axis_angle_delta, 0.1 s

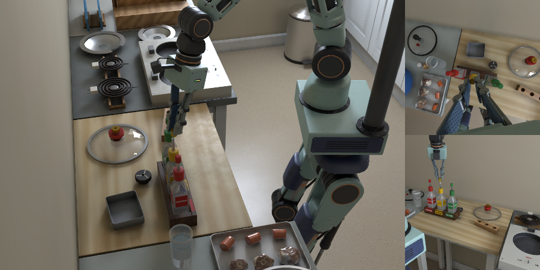R 465 205 1129, 20 18 -96, 64 -77 -1, 15. Base. Camera 378 1264 1972, 1 -77 -64, -100 -1 0

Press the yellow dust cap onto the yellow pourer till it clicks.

position: 0.1 0.0 -0.1; gripper: 0.0
